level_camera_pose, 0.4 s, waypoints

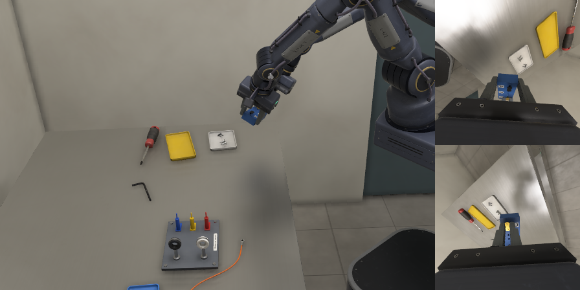R 90 722 1454, -52 84 -13, 79 41 -45, 10. L 57 715 1375, -22 89 41, -80 -40 45, 44. Camera 847, -3 51 86, 100 6 0
R523681614448584487579541455010 L514679594478589541420460545044

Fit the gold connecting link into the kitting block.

R524678614448584487579542455000 L514679594478588541420459544034
